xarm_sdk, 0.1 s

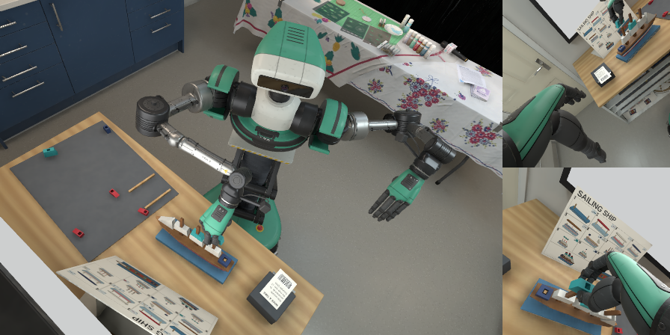R 526 -48 234, 2 3 -100, 94 -35 1, 12, tips 15 33 124, 24 59 126, 6 60 125, -10 43 56, -22 42 51. L 298 413 363, 0 0 -100, -87 49 1, 96, tips 15 12 123, 21 -106 124, 4 -106 125, -13 -107 122, -28 -104 102. Base. Camera 894 -8 1146, -59 -1 -81, -25 95 17
right.set_servo_cartesian([525.6, -48.5, 234.4, 179.5, -2.2, 69.6])
right.set_gripper_position(107)
right.move_thumb(15.0, 32.5, 124.2)
right.move_index(24.5, 58.8, 125.7)
right.move_middle(5.9, 60.4, 124.9)
right.move_ring(-10.2, 42.5, 56.0)
right.move_little(-22.1, 42.0, 51.1)
left.set_servo_cartesian([297.5, 412.7, 363.3, 179.7, 0.1, -119.5])
left.set_gripper_position(850)
left.move_thumb(15.0, 12.0, 123.1)
left.move_index(21.1, -105.7, 124.2)
left.move_middle(4.0, -106.2, 125.3)
left.move_ring(-12.5, -106.9, 121.5)
left.move_little(-28.1, -104.4, 102.2)
base.move(0.0, 0.0, 0.0)

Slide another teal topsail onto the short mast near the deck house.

right.set_servo_cartesian([524.9, -48.8, 229.0, 179.2, -2.4, 69.9])
right.set_gripper_position(0)
right.move_thumb(17.4, 47.6, 119.2)
right.move_index(22.1, 50.1, 122.8)
right.move_middle(6.0, 54.1, 122.3)
right.move_ring(-10.5, 42.0, 55.8)
right.move_little(-21.8, 42.1, 51.1)
left.set_servo_cartesian([297.0, 411.7, 363.8, 179.7, 0.1, -119.5])
base.move(0.2, -0.1, 0.0)
